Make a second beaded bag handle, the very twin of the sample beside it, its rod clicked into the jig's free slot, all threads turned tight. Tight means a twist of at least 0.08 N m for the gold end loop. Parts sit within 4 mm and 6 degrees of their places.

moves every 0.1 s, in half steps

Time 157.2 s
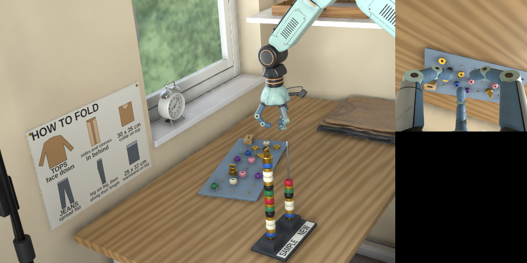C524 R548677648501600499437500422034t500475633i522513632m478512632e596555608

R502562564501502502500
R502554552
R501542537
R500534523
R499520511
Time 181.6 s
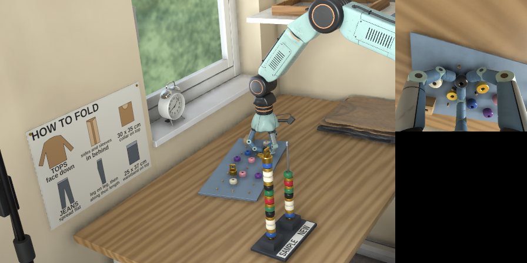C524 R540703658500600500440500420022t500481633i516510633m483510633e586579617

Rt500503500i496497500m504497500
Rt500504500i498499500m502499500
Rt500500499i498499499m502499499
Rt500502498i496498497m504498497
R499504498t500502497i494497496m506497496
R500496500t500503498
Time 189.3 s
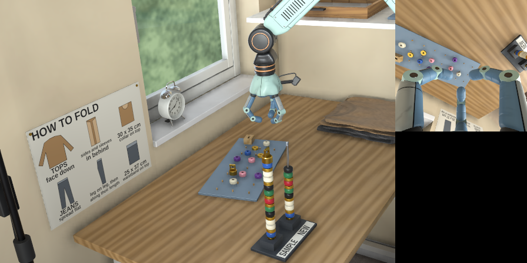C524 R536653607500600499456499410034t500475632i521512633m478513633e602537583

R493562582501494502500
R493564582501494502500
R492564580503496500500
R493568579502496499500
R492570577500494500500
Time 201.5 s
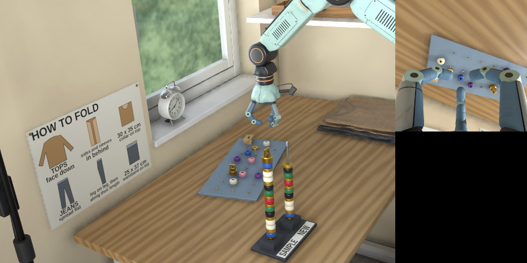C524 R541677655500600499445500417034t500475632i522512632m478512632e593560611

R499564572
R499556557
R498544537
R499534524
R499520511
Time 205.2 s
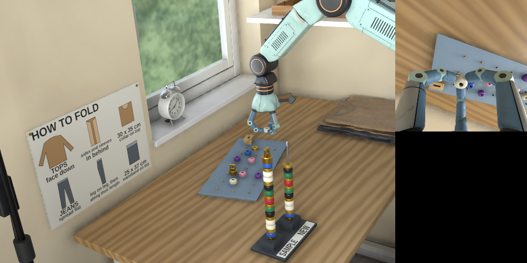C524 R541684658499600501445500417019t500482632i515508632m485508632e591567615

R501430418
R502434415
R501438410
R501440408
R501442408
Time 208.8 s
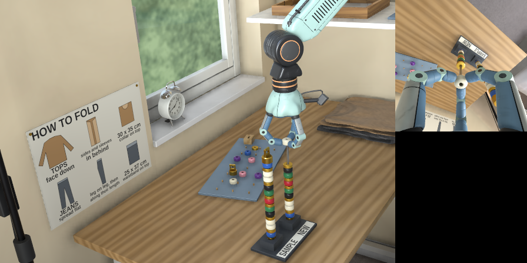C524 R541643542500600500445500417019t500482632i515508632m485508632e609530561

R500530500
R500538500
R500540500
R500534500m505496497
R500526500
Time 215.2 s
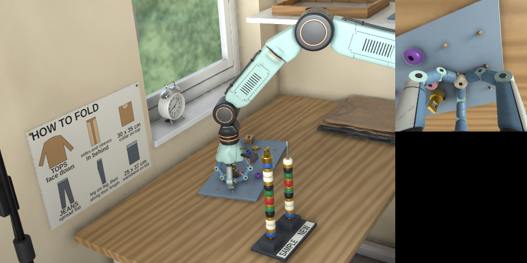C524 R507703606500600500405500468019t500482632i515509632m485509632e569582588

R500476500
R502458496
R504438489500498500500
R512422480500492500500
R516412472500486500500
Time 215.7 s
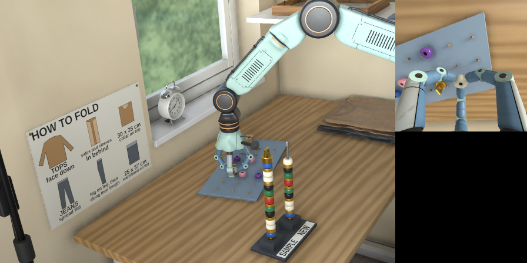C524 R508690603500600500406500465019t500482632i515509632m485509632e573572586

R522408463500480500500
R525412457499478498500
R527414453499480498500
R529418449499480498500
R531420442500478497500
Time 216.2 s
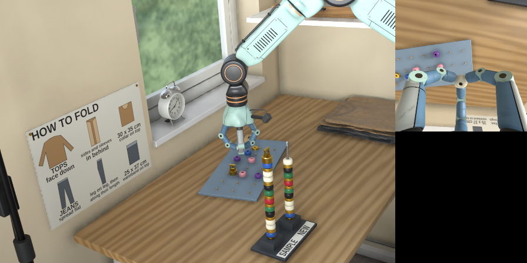C524 R514666591499600500414499448019t500482632i515509632m485508632e584552579

R533424441500478497500
R534428440499478498500
R536430436499478498500
R538434432499480498500
R538438429499480498500
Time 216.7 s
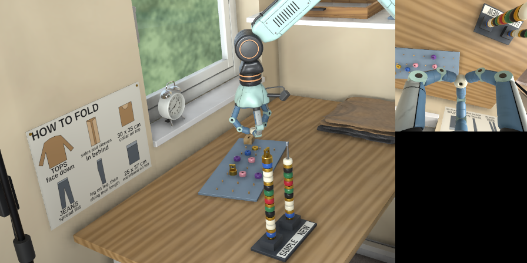C524 R524647574500600500427500432019t500482632i515509632m485508632e598537571

R540442428499480498500
R542448424499478498500
R544456420499478498500
R542466421499480498500
R538476429500484500500i496497499m504497497
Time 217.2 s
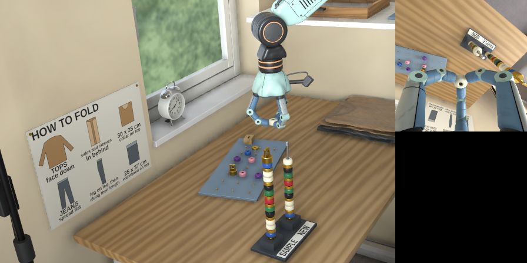C524 R535633553500600500441500419019t500482632i515509632m485508632e611529564

R533486441500490500500
R525494455499496498500
R515498473
R507500489
hold
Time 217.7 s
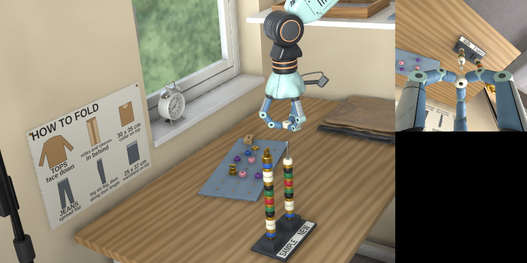C524 R541631542500600500445500416019t500482632i515508633m485508632e615527562

hold
hold
R497526500
R496550498
R496546498i496497497
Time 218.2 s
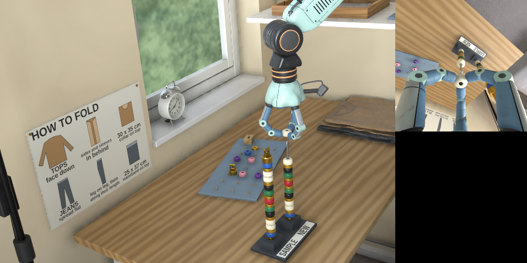C524 R541637542500600500445500416019t500482632i515508633m485508632e612528561

R497526500
R500516500
R500514500
R500516500
R500518500
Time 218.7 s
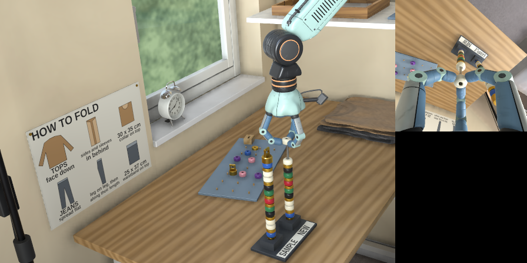C524 R540643542500600500445500416018t500482632i515508632m485508632e609530560

R500524500
R500530500
R500534500
R500534500
R500528500
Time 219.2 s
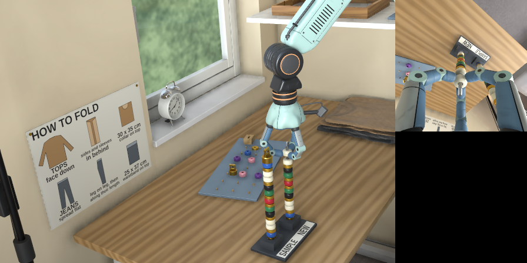C524 R540651542500600500445500416019t500482632i515508632m485508632e605532560

R500518500
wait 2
R500500500
hold
Rt500503499i497498498m502497499
R501498502t500501500i499499500m501499500
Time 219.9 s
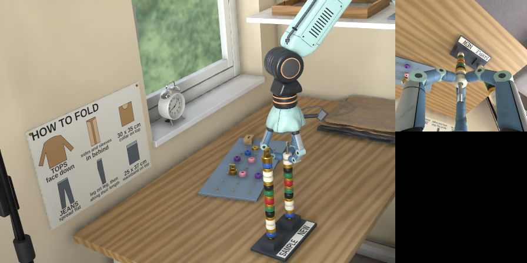C524 R540653542500600500445500417019t500482632i515508632m485508632e604533559

R501494502t500499500i501500500m499501500
R501482502t500497500i503502500m498502500
R500468500t500495500i504503500m496503500
R500452500t500494500i507504500m494504500
R501436504t500496500i505503500m495503500
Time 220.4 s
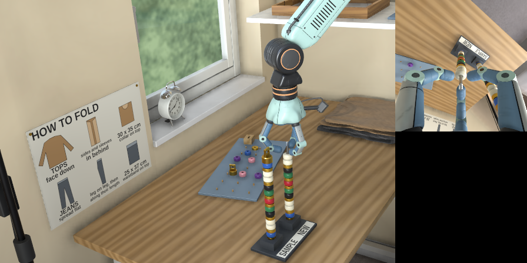C524 R541648542500600500445500416026t500478632i518510633m482510632e608531560

R499424518i503502500
R496420537
R493438562
R491464586
R491490599
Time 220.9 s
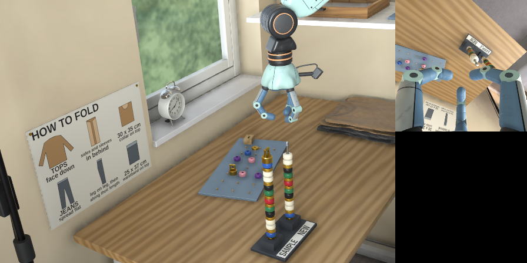C524 R539629556500600500445500416035t500475632i522512633m478513632e617526566

R490510600500498500500
R488524598
R490532600
R490538597
R490542594
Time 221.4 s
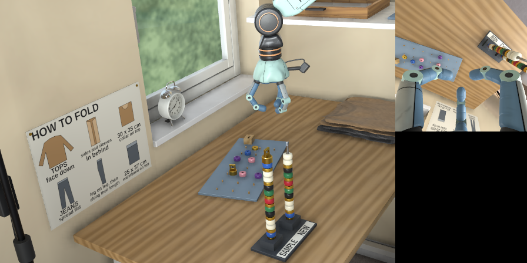C524 R537635583500600499446499416035t500475632i522512633m478513632e612529573

R489544593
R489548593503498500500
R491550591
R492552590
R491554589
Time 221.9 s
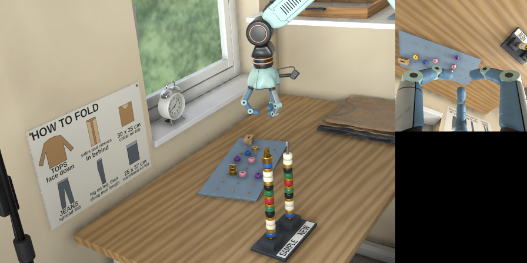C524 R535648608500600499447500415035t500475632i522512633m478513632e603537584

R490556587
R490558587
R490558584501498502500
R492558583
R490560584
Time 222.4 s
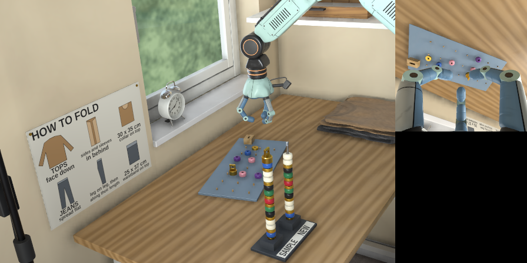C524 R533664632500600499447499415035t500475632i522512633m478513632e594549597

R490564584
R492564580
R491566579
R491566576
R492560565
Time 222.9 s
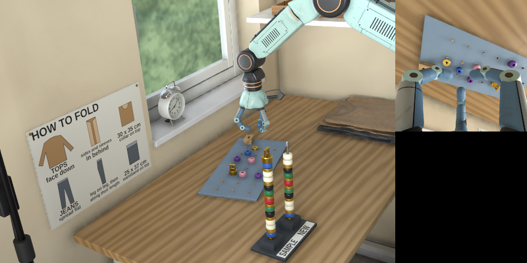C524 R531679652500600499447500415035t500475632i522512633m478513632e587568611

R494554553501498502500
R494544538
R496534521
R499520511
hold
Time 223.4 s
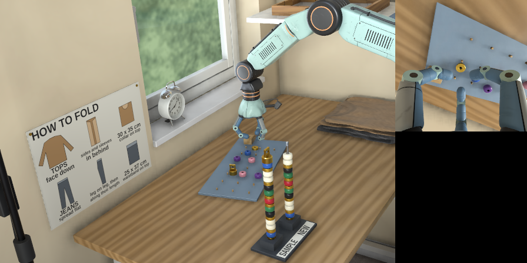C524 R530692663500600499448499414035t500475632i522512633m478513632e585580617

hold
hold
hold
R500518497
R502538499
R500544500
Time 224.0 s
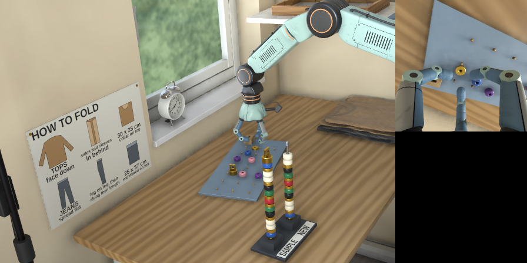C524 R530696663500600500448500414035t500475632i522512633m478513632e585583618

R500538500
R500530500
R500520500
R500514500
R500508500
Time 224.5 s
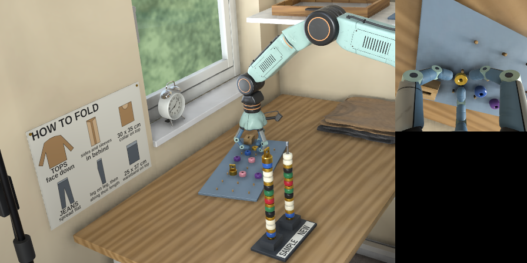C524 R530703663500600500448500414035t500475632i522512633m478513632e583588619

R500504500
R500504500
hold
Rt500501501m500500501
Rt500506501i496498501m504498501
hold
R500504500499500498500t500505500i496498500m504497500
Rt500503500i495497500m505497500
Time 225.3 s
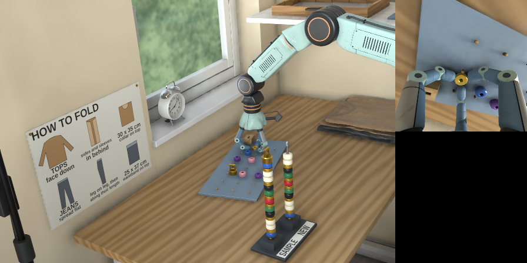C524 R530703663500600500448500414027t500480633i519511633m481511633e583588619

Rt500503500i495497500
Rt500503500m504497500
Rt500504500i495497500m504497500
Rt500499499i499499499m501499499
Rt500501498i496498497m503498497
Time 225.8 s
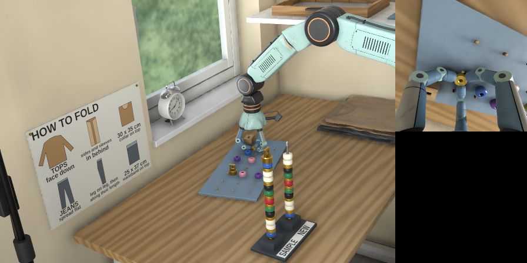C524 R530703663500600500448500414020t500482633i515509633m484509633e583588619

Rt500503497i494497496m506497496
hold
R502496499m505498498
R500486497i496497498
R499466496
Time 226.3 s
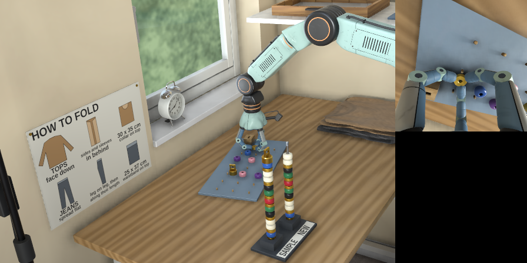C524 R530702663500600500448500415018t500482632i514508632m485508632e583587618

R500448487
R504434469
R506424449
R506424434
R507428425
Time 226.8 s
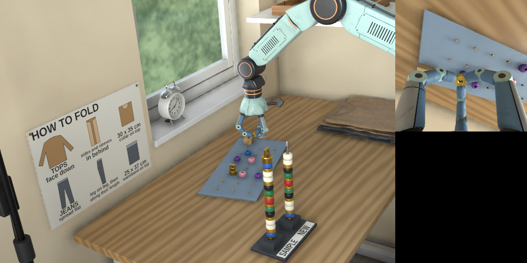C524 R531685653500600500448500415018t500482632i514508632m486509632e587569611

R508430420499502498500
R510434416
R509438414
R508440413
R508442410i495497497m503497498
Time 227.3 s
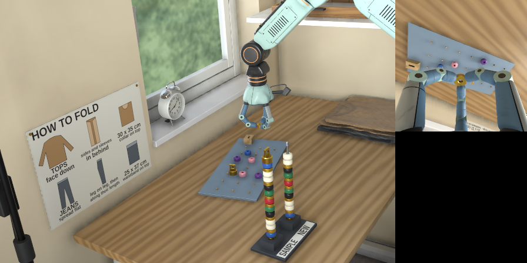C524 R533667630500600500447500415018t500482632i514508632m486509632e593550597

R509444409499502498500
R509446409
R509450409
R508452407
R510452406
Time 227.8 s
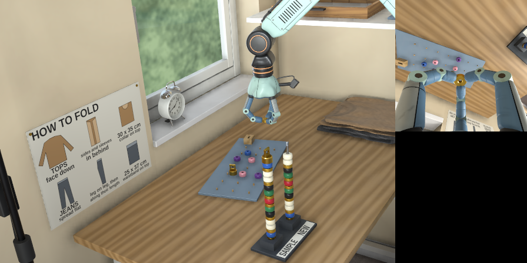C524 R535654608500600500446500416018t500482632i514508632m485508632e601537583

R510454406
R509456404499502498500
R509458404
R510458403
R510462403
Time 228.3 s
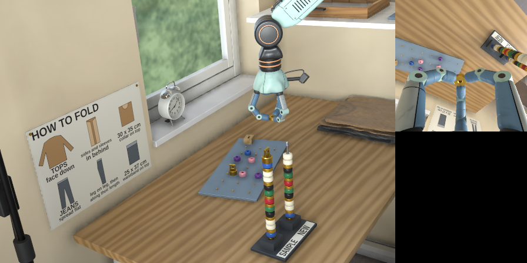C524 R537640579500600501446501416018t500482632i514508632m485508632e610530572

R509466401
R509470401498502501500
R509472401
R509478409
R507486421499500498500
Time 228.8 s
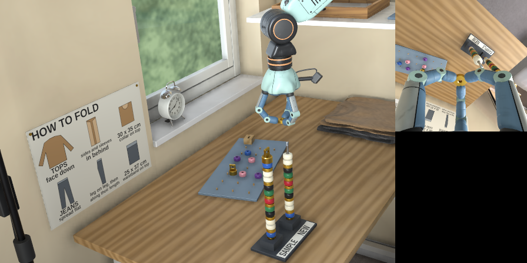C524 R540632552500600501445500416018t500482632i514508632m485508632e615527564

R505492438
R504498456
R503500478
hold
hold
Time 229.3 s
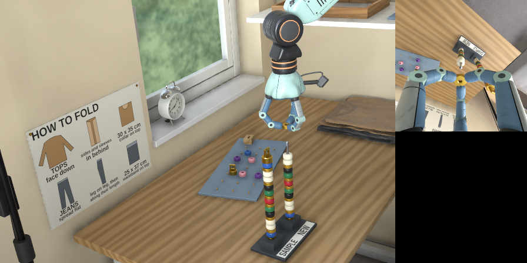C524 R541631542500600500445500416018t500482632i514508632m485508632e615527562

hold
R500524500
R502546499
R502542499
R500526500
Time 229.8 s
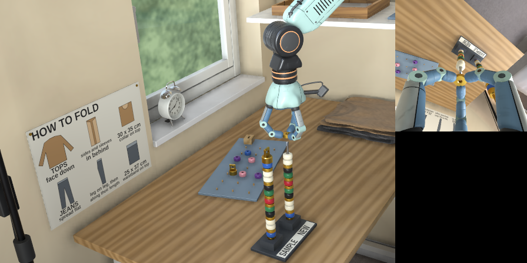C524 R541638542500600500445500416018t500482632i514508632m485508632e612528561

R500516500t500503499i496496497
R500514500
R500514500
R500516500
R500518500
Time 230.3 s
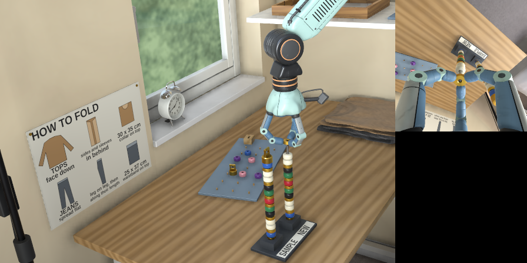C524 R541643542500600500445500416018t500481633i514507632m485508632e610530560

R500520500
R500520500
R500520500
R500516500
R500512500
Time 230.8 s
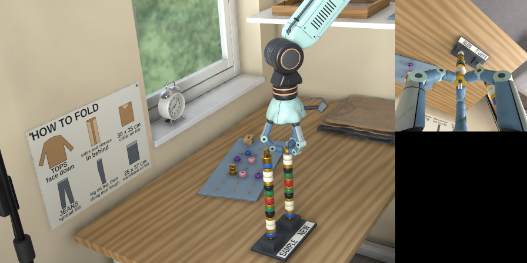C524 R541648542500600500445500416018t500481633i514507632m485508632e607531560

hold
hold
hold
Rt500502499i498499499m502498499
Rt500499500i499500500m501500500
R500500503t500498500i502501500m498501500
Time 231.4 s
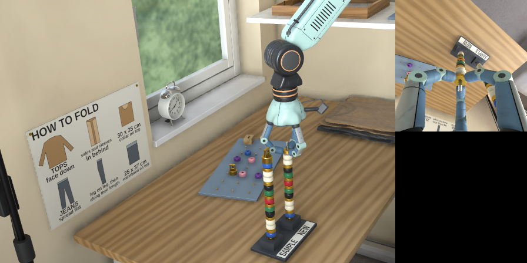C524 R541649542500600500445500416019t500481633i515507632m485508632e606531560

Rt500496500i504502500m496502500
Rt500493501i507504500m494504500
R500500500t500496500i507504500m494504500
Ri504503500m496503500
hold
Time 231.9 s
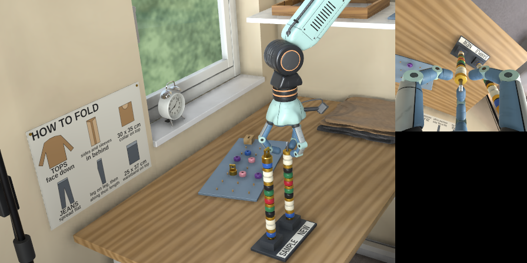C524 R541649542500600500445500416034t500475633i522512632m479512632e606531560

hold
hold
R500492500
R500478500
R502460503
R507444509
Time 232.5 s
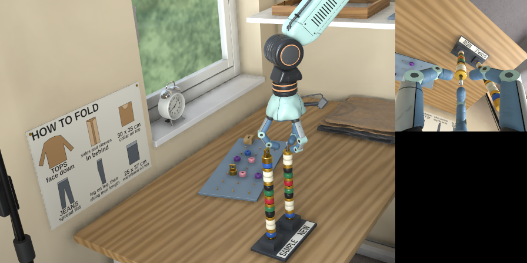C524 R541644542500600500445500416034t500475633i522512632m478513632e609530561

R510442533
R509452567500496500500
R505472590500494500500
R499498602500494500500
R495518603502494499500
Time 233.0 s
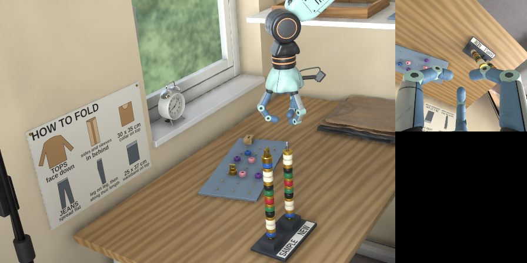C524 R543634558500600499448499415034t500475633i522512632m478513632e617526567

R492530603502494499500
R491538601502494499500
R488544601502494499500
R487548600501494502500
R485550598501494502500
